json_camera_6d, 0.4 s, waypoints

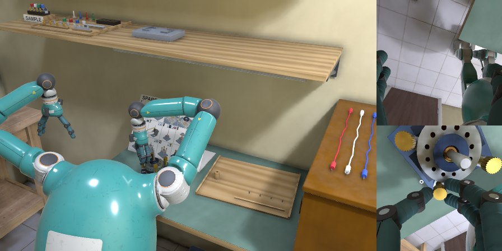R -198 149 1518, 4 90 43, 50 36 -79, 13, tips 0 -16 145, 12 15 147, -12 14 147. L -563 34 1497, 0 89 46, 98 10 -20, 126, tips 0 75 145, 12 -74 147, -12 -74 147. Camera 1815, 0 -89 -46
{"right": {"position": [-0.198, 0.149, 1.518], "rotation": [0.867, -0.242, 0.435, 0.496, 0.358, -0.791], "gripper": 0.013, "thumb": [0.000, -0.016, 0.145], "index": [0.012, 0.015, 0.147], "middle": [-0.012, 0.014, 0.147]}, "left": {"position": [-0.563, 0.034, 1.497], "rotation": [0.222, -0.451, 0.865, 0.975, 0.100, -0.198], "gripper": 0.126, "thumb": [0.000, 0.075, 0.145], "index": [0.012, -0.074, 0.147], "middle": [-0.012, -0.074, 0.147]}}

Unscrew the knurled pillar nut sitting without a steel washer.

{"right": {"position": [-0.198, 0.149, 1.518], "rotation": [0.867, -0.242, 0.435, 0.496, 0.357, -0.791], "gripper": 0.000, "thumb": [0.000, 0.005, 0.136], "index": [0.012, -0.003, 0.140], "middle": [-0.012, -0.006, 0.140]}, "left": {"position": [-0.563, 0.034, 1.497], "rotation": [0.222, -0.451, 0.864, 0.975, 0.101, -0.198], "gripper": 0.126, "thumb": [0.000, 0.075, 0.145], "index": [0.012, -0.074, 0.147], "middle": [-0.012, -0.074, 0.147]}}
